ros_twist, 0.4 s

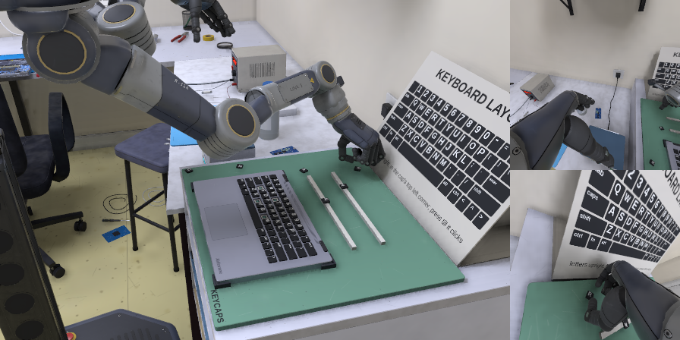R 679 -199 23, 0 0 -100, 68 -73 0, 12, tips 17 28 107, 17 66 108, 6 44 75, -10 40 67, -21 40 59. L 451 137 283, 16 -48 -86, -91 -41 6, 96, tips 15 12 123, 21 -106 124, 4 -106 125, -13 -107 122, -28 -104 102. Base. Camera 46 -962 607, 36 77 -53, 90 -43 0

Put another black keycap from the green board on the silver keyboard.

right_twist: {linear: {x: -0.001, y: 0.001, z: -0.034}, angular: {x: 0.00, y: 0.00, z: 0.02}}
right_gripper: {position: 0.012}
right_thumb: {thumb_x: 0.000, thumb_y: 0.000, thumb_z: 0.000}
right_index: {index_x: 0.000, index_y: 0.000, index_z: 0.000}
right_middle: {middle_x: 0.000, middle_y: 0.000, middle_z: 0.000}
right_ring: {ring_x: 0.000, ring_y: 0.000, ring_z: 0.000}
right_little: {little_x: 0.000, little_y: 0.000, little_z: 0.000}
left_twist: {linear: {x: 0.000, y: 0.000, z: 0.000}, angular: {x: 0.00, y: 0.00, z: 0.00}}
left_gripper: {position: 0.096}
left_thumb: {thumb_x: 0.000, thumb_y: 0.000, thumb_z: 0.000}
left_index: {index_x: 0.000, index_y: 0.000, index_z: 0.000}
left_middle: {middle_x: 0.000, middle_y: 0.000, middle_z: 0.000}
left_ring: {ring_x: 0.000, ring_y: 0.000, ring_z: 0.000}
left_little: {little_x: 0.000, little_y: 0.000, little_z: 0.000}
cmd_vel: {linear: {x: 0.000, y: 0.000}, angular: {z: 0.000}}
